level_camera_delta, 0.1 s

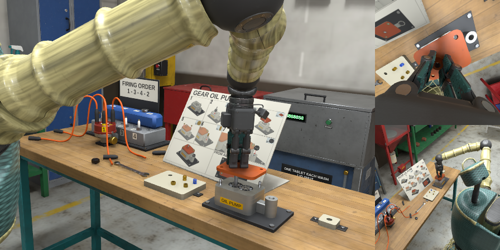R 145 311 923, 0 100 0, 12 0 -99, 19. Camera 447, 1 23 97, 100 -3 0

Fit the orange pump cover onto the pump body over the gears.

R500503499500500500488
